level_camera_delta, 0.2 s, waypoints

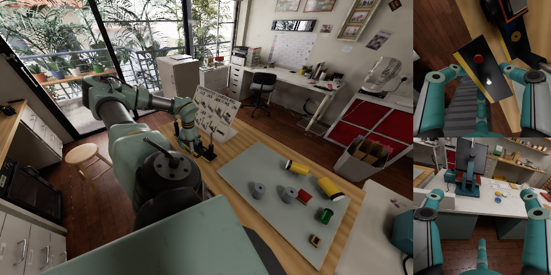R 447 391 -482, 83 29 47, 41 25 -88, 142, tips 0 -82 147, 71 41 147, -71 41 147. L -87 526 513, -1 100 0, 68 0 73, 59, tips 0 42 147, 29 -19 145, -29 -19 146. Base. Head 66 41. Camera 671, 0 66 75, 100 0 0

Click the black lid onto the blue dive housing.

R501500500500500500500 L479510563500500500485t500485497i497510498m505512497 B500500500
